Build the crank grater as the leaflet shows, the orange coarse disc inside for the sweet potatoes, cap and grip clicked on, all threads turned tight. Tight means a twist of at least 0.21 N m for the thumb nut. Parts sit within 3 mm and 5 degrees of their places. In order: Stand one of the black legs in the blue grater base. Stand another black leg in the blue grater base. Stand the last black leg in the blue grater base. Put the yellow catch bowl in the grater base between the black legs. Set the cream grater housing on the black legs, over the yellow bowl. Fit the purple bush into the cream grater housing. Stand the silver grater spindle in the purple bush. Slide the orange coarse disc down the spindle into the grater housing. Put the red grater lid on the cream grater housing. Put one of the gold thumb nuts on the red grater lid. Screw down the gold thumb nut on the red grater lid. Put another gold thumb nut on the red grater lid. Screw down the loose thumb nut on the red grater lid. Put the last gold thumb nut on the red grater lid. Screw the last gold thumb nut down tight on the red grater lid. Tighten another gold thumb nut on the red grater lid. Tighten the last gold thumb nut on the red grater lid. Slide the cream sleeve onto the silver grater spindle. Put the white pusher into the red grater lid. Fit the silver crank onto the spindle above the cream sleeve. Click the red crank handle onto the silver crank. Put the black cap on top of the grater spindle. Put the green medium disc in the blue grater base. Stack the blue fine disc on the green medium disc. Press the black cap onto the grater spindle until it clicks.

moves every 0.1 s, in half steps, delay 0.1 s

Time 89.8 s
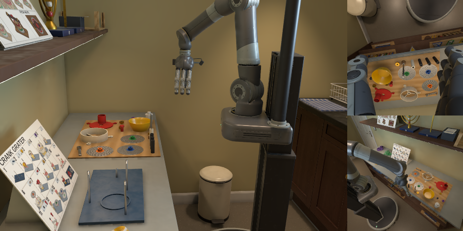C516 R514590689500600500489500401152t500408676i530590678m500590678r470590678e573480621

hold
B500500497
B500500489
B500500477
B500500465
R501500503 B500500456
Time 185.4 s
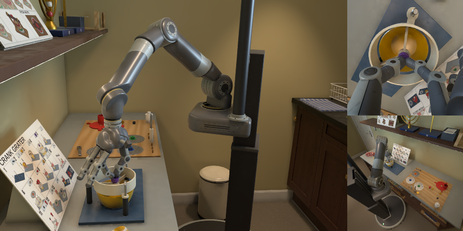C516 R448637519500600500423500436000t500490676i530610668m500509678r470612667e487516593

R499522502t500527484i500499501m500461474r500498501
R501526503t500534478i500493504m500452463r500499501
R500528500t500533479i500492505m500452464r500501500
R500532500i500492505r500502499
Ri500492504r500499500
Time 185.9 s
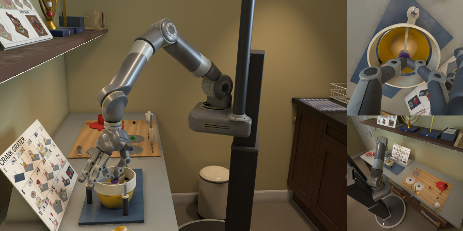C516 R448638519499600500423499436000t500493673i530603672m500508676r470610669e486516593

R500530500r500497502
R500520500i500495502r500496502
R500506500i500497502r500495503
R500490500
R500474500i500498501r500496502
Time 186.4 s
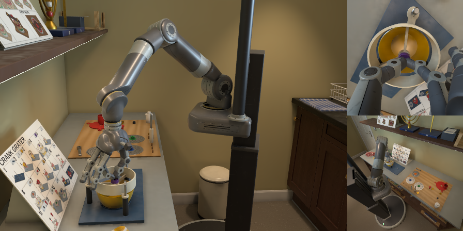C516 R448637519500600500423500436000t500492674i530596676m500508677r470604672e487516593

R499466502t500532480
R501474503r500497501
R500486500r500497501
Rr500496502
Rr500495502
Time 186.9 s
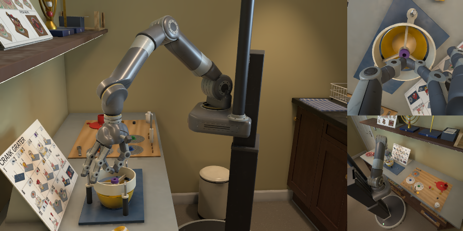C516 R448632519500600500423500436000t500492674i530594677m500508677r470599675e488513595

Rt500529482i500496501m500455468r500494503
Rt500524485i500492503m500462474r500491504
R501490503t500519489i500491503m500469481r500491504
R502470507t500513492i500491503m500477487r500491503
R503458527t500510493i500498501m500481489r500498501
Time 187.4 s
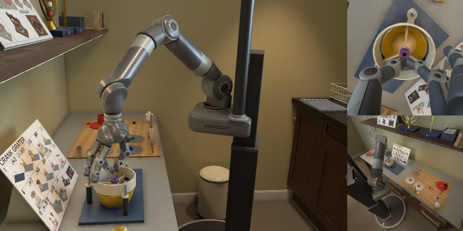C516 R448629520500600500423500436000t500491674i530585680m500508677r470587680e489512596

R505458555t500498498i500516494m500496496r500517492
R510466584t500484501i500527487m500514502r500524488
R514472607t500479502i500527486m500521503r500531481
R516476621501502498500t500483502m500518503r500522485
R516480625t500492501i500515489m500508501r500514489
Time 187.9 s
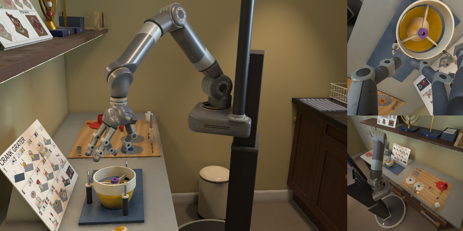C516 R451620544499600500423499436028t500474675i530614666m500525678r470618663e499497613

R516484625501502498500i500508493r500507494
R514484624t500501500i500506495m500499500
R514484624i500504496
R516486625m500498500
R516488625503502499500t500501500
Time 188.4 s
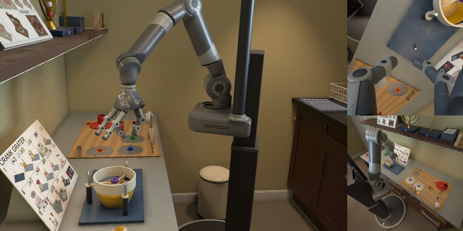C516 R455615579499600499422499437030t500472675i530622660m500526678r470625657e516486629

R514490624i500504496
R514490624501502498500t500501501i500505496
R514492624
R516494625503502499500t500502500m500499499
R516496625i500501499m500499500
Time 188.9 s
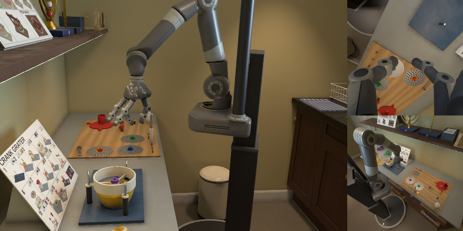C516 R459613614500600499421499438028t500473676i530625657m500524678r470625657e533481634

R514498624
R513500626
R513502626503502499500
R516504625
R516502625502502501500
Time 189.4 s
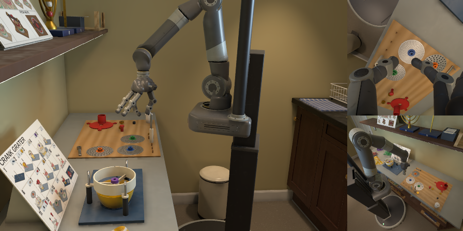C516 R463613649500600499421499439026t500474676i530625657m500524678r470625657e538480638

R514502624
R513504626
R513506626503502499500
R512512617
R512520600
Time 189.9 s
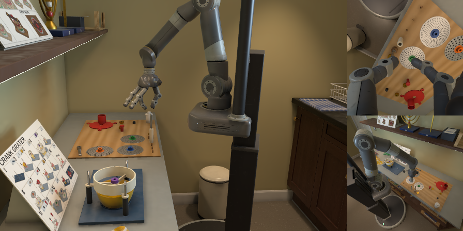C516 R468615683500600499420499440026t500474676i530625657m500524678r470625657e533481647

R508528571
R503534539e477512539
R500530517
hold
hold
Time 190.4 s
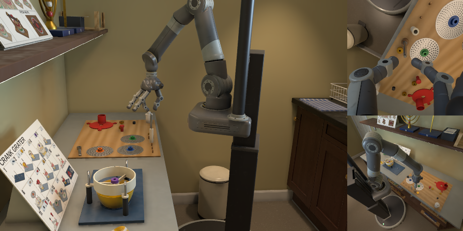C516 R469622694500600500420500440026t500474676i530625657m500524678r470625657e528484655

hold
hold
R500518500
R500536500
R498556499
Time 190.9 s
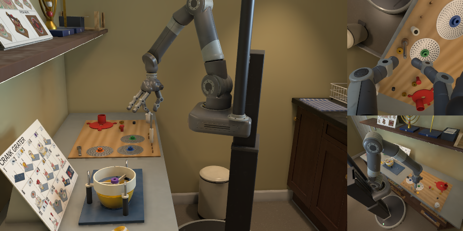C516 R469625694500600500420500440026t500474676i530625657m500524678r470625657e526485657

R498572499
R500578500
R500576500
R501568498
R501556498
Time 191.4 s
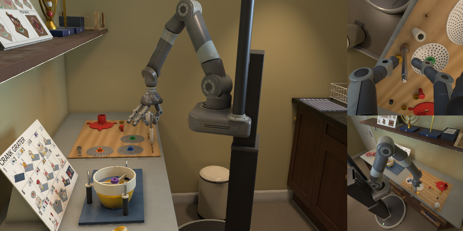C516 R469646694500600500420500440026t500474676i530625657m500524678r470625657e513493667

R500534500
R500516500
R500506500
hold
hold
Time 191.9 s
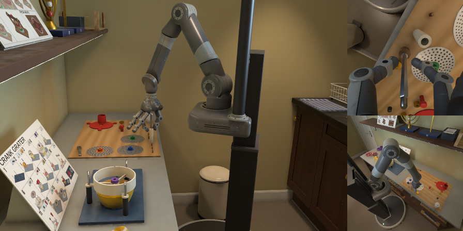C516 R469651694500600500420500440026t500474676i530625657m500524678r470625657e510495670

Rt500504500m500495500
Rm500494500
Rt500504500m500494500
Rt500504500m500494499
Rt500504500m500494499
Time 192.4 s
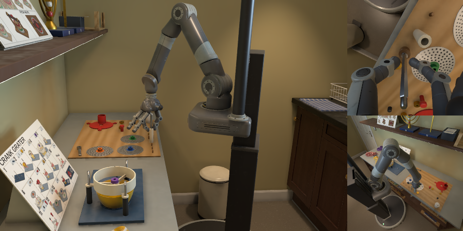C516 R469651694500600500420500440015t500479676i530625657m500517678r470625657e510495670

Rt500504500m500496500
Rt500504500
Rt500504500
Rt500506498i500497502m500489496r500497503
Rt500512494i500494505m500478489r500493506
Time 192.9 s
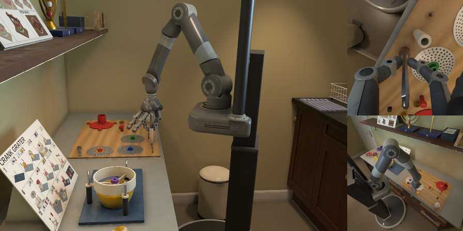C516 R469651694500600500420500440006t500483676i530624658m500513678r470624657e510495670

R500498500t500515493i500493506m500474487r500493506
R500494500t500512494i500492506m500479489r500492506
R500488500t500513495i500492506m500479490r500492506
R500478500i500492506r500492506
R500470500i500492505r500492505
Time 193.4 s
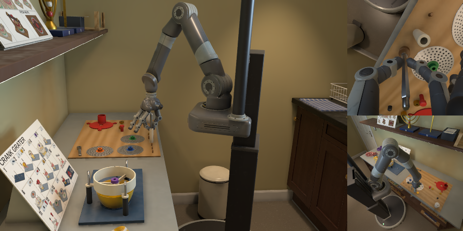C516 R468648694500600500420500440004t500484675i530612667m500511677r470612667e512494668

R500468500i500492505r500492505
R500470500i500492505r500492505
R500478500t500512495i500492505m500480491r500492505
R500486500i500493504r500493504
Rr500496502
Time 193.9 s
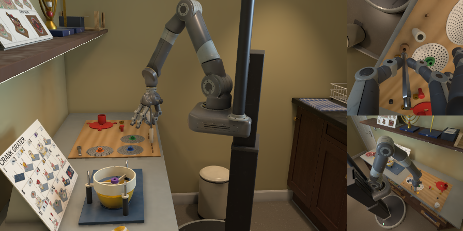C516 R469642694500600500420500440004t500484675i530600674m500511677r470600674e516491665

hold
Rt500511495i500498501m500481491r500498500
Rt500511496m500482492
R499496497500502500500r500497501
R493484489500504500500
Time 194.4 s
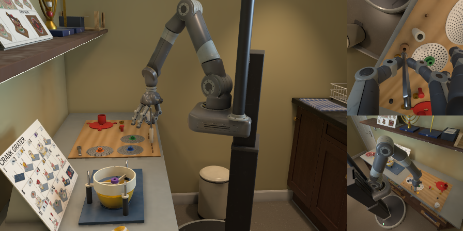C516 R468641694500600500419500441004t500484675i530597676m500511678r470596675e516490665

R486474476500506500500
R474470448500510500500
R466472424500514500500t500510496m500484493
R464474402498518499500
R466476388498522499500t500509496
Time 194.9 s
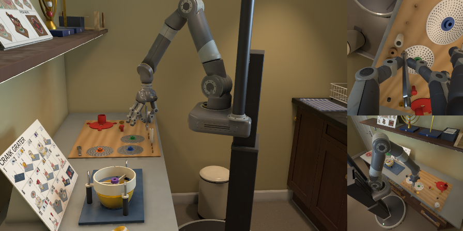C516 R461634677500600500413500450004t500484675i530597676m500512678r470595676e518487654

R473478382499522502500
R480480380499522502500
R484482381497522501500
R486484380497520501500
R486484380497520501500
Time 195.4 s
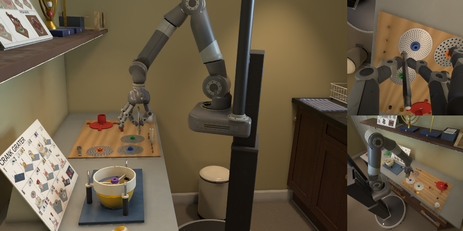C516 R455629644499600500405499470004t500484675i530597676m500512678r470595676e520484641

R487484378498520499500
R487484378498520499500
R489484379499520502500
R489484379499522502500
R491486380497522501500
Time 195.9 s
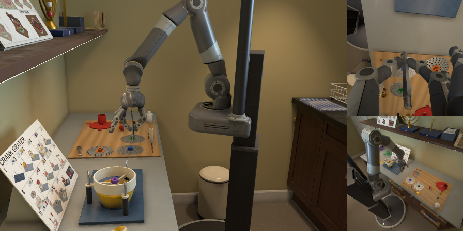C516 R452624610498600501401498490004t500484675i530597676m500512678r470595676e519484631

R488486381497520501500
R491486380497520501500
R491486378497520501500
R491488378499520502500
R491490380499520502500
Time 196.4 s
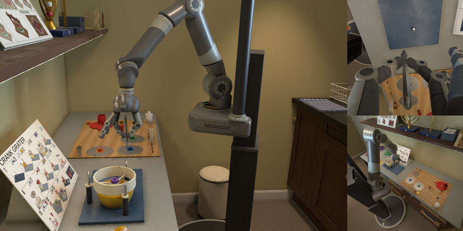C516 R449621576497600501401497510004t500484675i530597676m500512678r470595676e513488620

R493490380499520502500
R495490379497520501500
R496492377497520501500
R496494377499520502500
R497496380499520502500
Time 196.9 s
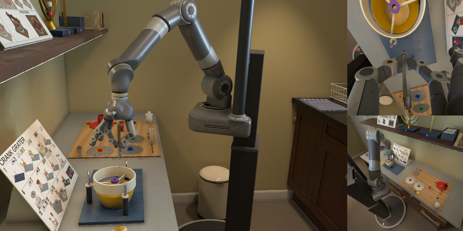C516 R448619545497600501404497528004t500484675i530597676m500512678r470595676e507494607

R501502392499518502500
R501510411497516501500
R500518441497510501500
R501524468499504502500
R500516487497502501500
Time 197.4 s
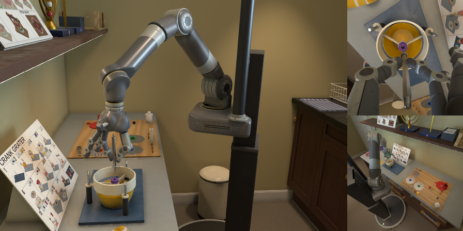C516 R448622520496600502409496541004t500484675i530597676m500512678r470595676e501506589

hold
hold
R501498503500500500500
hold
R500500500
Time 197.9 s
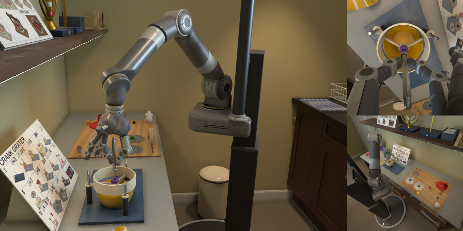C516 R448623520496600501409496542004t500484675i530597676m500512678r470595676e501506589

R499502502
R502506501
R502512501
R502514501
R499512502
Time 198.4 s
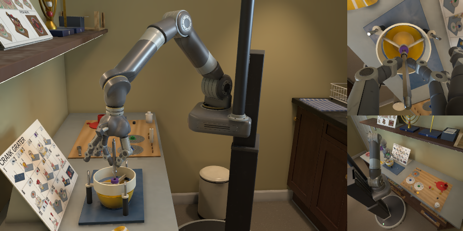C516 R448625520496600501409496542004t500484675i530597676m500512678r470595676e501507588

R500510500
R502506501
R502504501
hold
hold
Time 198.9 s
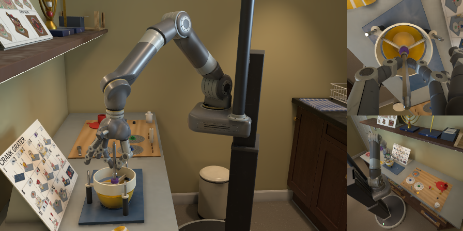C516 R448627520496600501409496542004t500484675i530597676m500512678r470595676e500507588

hold
R500508500
R500516500
R500516500
R500512500
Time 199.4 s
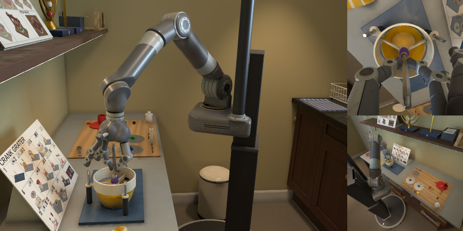C516 R448630520496600501409496542004t500484675i530597676m500512678r470595676e500508587

R501508503
R499504502t500507497m500488495
R500502500t500502499m500496498
Rt500499500m500501500
Rt500498500m500502500
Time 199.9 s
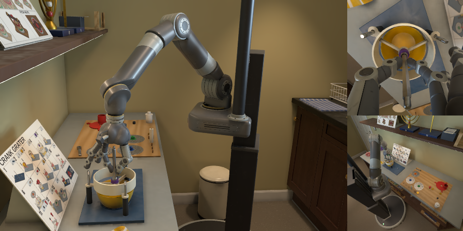C516 R448632520496600501409496542007t500483675i530597676m500513678r470595676e499509586

Rt500497500m500503500
Rt500496500m500504500
Rt500492500i500513492m500509500r500514492
Rt500494500i500517490r500517491
Ri500516490r500517490
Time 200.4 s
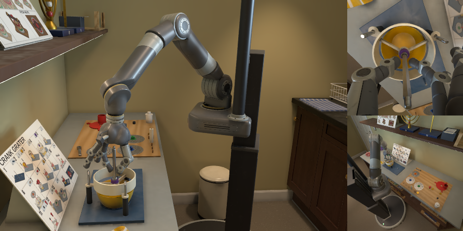C516 R448632520496600501409496542019t500477675i530604672m500520678r470602673e499509586

Ri500515489r500514490
Ri500511491r500513490
Ri500508493
Rr500506495
Ri500502498
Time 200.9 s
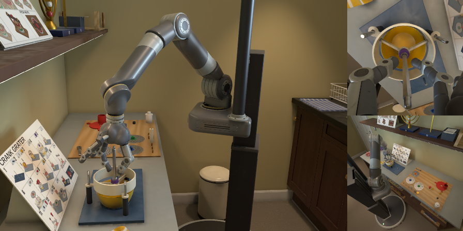C516 R448632520496600501409496542025t500475675i530623658m500523678r470623658e499509586

hold
R499496502
R499480502
R500460500
R502438501
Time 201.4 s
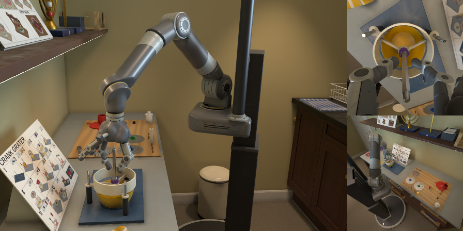C516 R448627520496600501409496542025t500475675i530624657m500523678r470624657e500507588

R502424501
R500418500
R500418500
R499426504
R497436509t500495500m500505500
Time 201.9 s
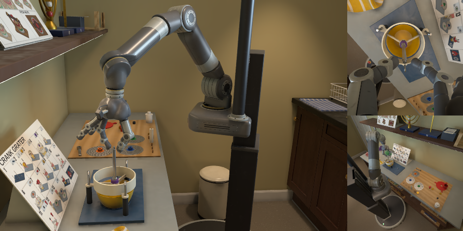C516 R448606520496600501409496542025t500475675i530624657m500523678r470624657e506500593

R489460530
R481482553500504500500
R473506580501506498500m500502500
R467518596501506498500
R463528608501508498500
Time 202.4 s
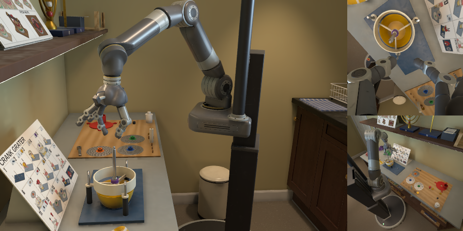C516 R442602537497600501411496545035t500470675i530624657m500528678r470624657e508495602

R461532612500510500500
R464534610500508500500
R464534610501508498500
R462538610501508498500
R462540610500508500500
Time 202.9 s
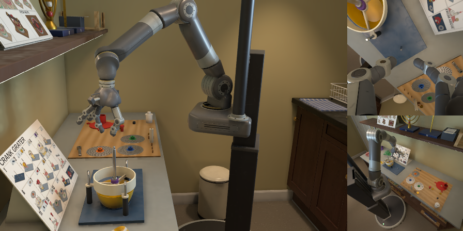C516 R432612568498600501415497552035t500470675i530624657m500528678r470624657e505493613

R465542608500508500500
R465544607500508500500
R463548608501508498500
R463548606499508497500
R463550606500508500500
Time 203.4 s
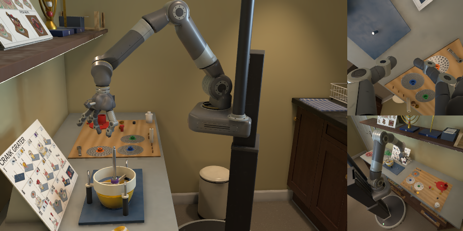C516 R421625598499600501419499558035t500470675i530624657m500528678r470624657e497496622

R466552605500508500500
R465552602500508500500
R464552604499508502500
R467554603500508500500
R468556599500508500500
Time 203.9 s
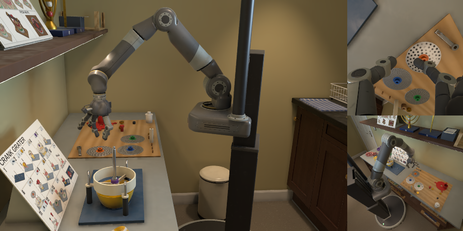C516 R413638624500600500423500564035t500470675i530624657m500528678r470624657e488502630

R471558585500506500500
R478558566499504502500
R487550540e473534526
R495540515e482524515
R497520501502502501500
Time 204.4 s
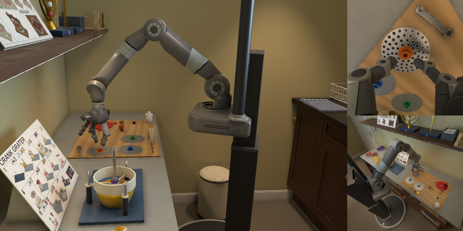C516 R406654642500600499425501567035t500470675i530624657m500528678r470624657e476515641

R500506500
hold
hold
R500500500500506500500
R500502500500514500500
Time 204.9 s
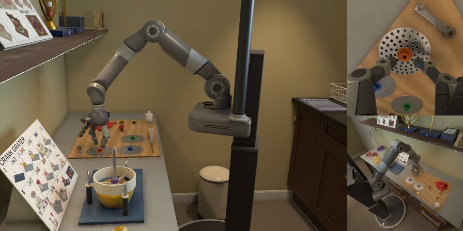C516 R406655642500600500427500569035t500470675i530624657m500528678r470624657e475515640

R500504500500524500500
R500506500500530500500
R500506500500532500500
R502506501500534500500
R502508501500534500500
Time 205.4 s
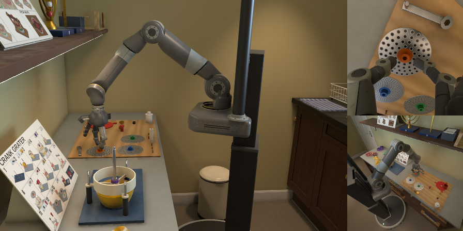C516 R406657642500600500449500586035t500470675i530624657m500528678r470624657e475516637

R502508501500532500500
R499506502499532502500
R500506500499532502500
R502506501500532500500
R500506500500532500500
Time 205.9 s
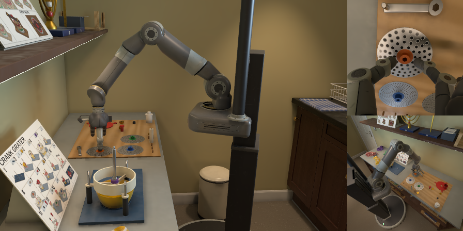C516 R407659643500600500479500598035t500470675i530624657m500528678r470624657e474517634

R499510502500526500500
R500514500500518500500
R500514500
R500510500
hold
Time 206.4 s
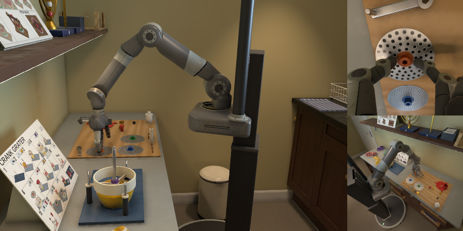C516 R407662643500600500494500600035t500470675i530624657m500528678r470624657e472519632

R502502501500500500500
Rt500503500m500496500
Rt500511500m500489500
R500502500t500505500m500496500
Rt500504499i500498502m500494498r500498502
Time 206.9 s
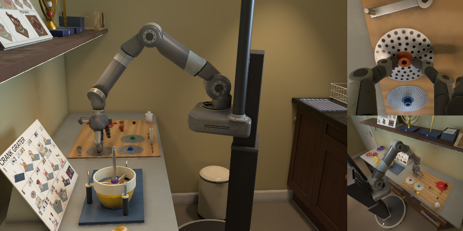C516 R407662643500600500494500600022t500476676i530624657m500522678r470624657e472519632

Rt500507498i500494505m500489496r500494505
Rt500509497i500493506m500486495r500493506
Ri500492506r500492506
Ri500492506m500489497r500492506
Ri500492506r500492506
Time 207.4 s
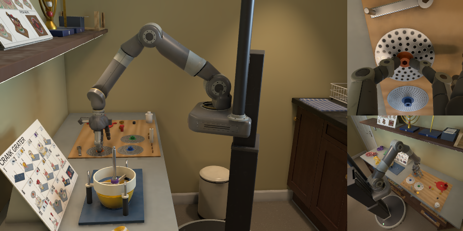C516 R407662643500600499494501600016t500478674i530615665m500518676r470615664e472520632

Rt500507498i500492505r500492505
R500500500t500508498i500492505r500492505
R500494500i500492505m500489496r500492505
R500488500i500492505r500492505
R500478500i500491504m500488496r500492504
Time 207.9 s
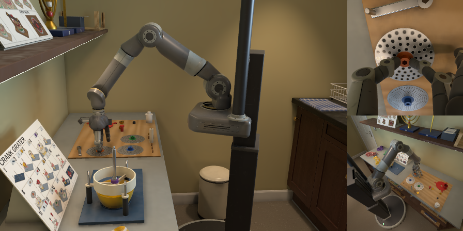C516 R407661643500600500494500600016t500478675i530603673m500518677r470603672e473519632

R500472500i500494503r500493503
R500476500i500495502r500495502
R500484500
hold
hold
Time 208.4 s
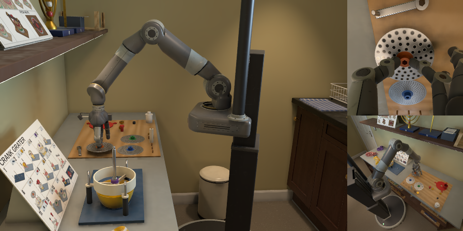C516 R407656643500600500494500600016t500478675i530595676m500518677r470596676e475516632

hold
R503480492
R506462483500496500500
R512448462502490501500
R520442439500484500500
